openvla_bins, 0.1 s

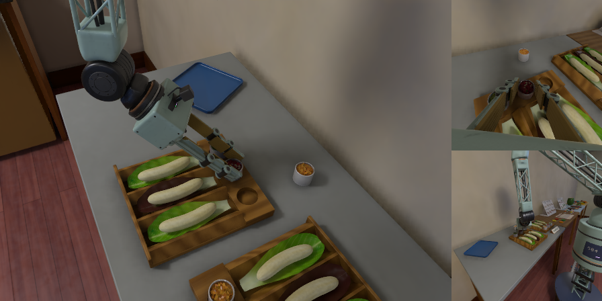R 14 30 835, 71 54 45, -11 72 -69, 46. Base. Camera 689, 4 -69 -73

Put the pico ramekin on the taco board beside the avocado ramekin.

128 128 128 128 128 128 82 128 128 128
